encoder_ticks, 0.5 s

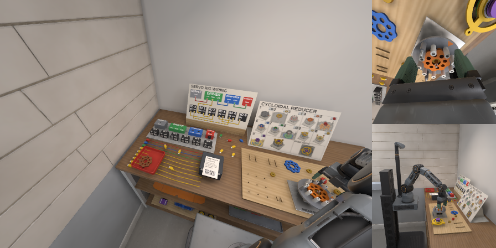R joints 41 32 92 0 56 6, 435 -324 125, 0 0 -100, -73 -68 0, 82. Torso joints 463. Base. Head 18 42. Camera 19 192 697, 71 23 -67, 31 -95 0
2514,2412,3097,2051,2680,2118,82,463,0,0,2048,2252,2526

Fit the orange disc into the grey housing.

2507,2335,3181,2045,2675,2128,42,463,0,0,2048,2252,2526
